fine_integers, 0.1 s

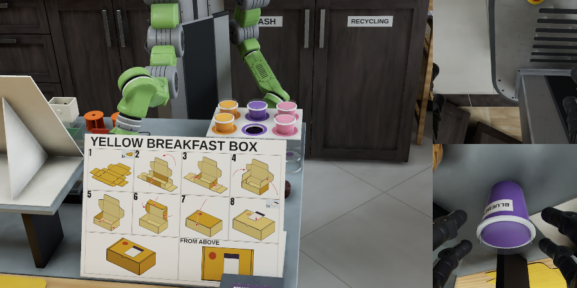R 481 -604 842, 9 -45 -89, 97 23 -2, 73, tips 18 -45 146, 18 45 147, -18 45 147, -18 -45 147. L 77 189 469, -25 0 -97, 0 -100 0, 126, tips 18 74 147, 18 -74 147, -18 -74 147, -18 74 147. Base. Camera 1596 -1004 1604, -73 47 -50, 56 83 -5
48062,-60357,84237,17064,21585,-4309,7343,1814,-4484,14630,1842,4458,14652,-1842,4487,14670,-1842,-4471,14661,7705,18874,46864,-31155,-54,3988,12610,1842,7400,14658,1842,-7408,14654,-1842,-7407,14654,-1842,7408,14653,0,0,0

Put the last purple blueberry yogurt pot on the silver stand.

47996,-60461,84594,16026,22986,-3305,7334,1809,-4500,14630,1842,4405,14641,-1842,4504,14673,-1842,-4429,14659,7721,18868,46869,-31164,-52,3978,12610,1842,7402,14657,1842,-7409,14653,-1842,-7409,14653,-1842,7409,14653,-3,-3,-5
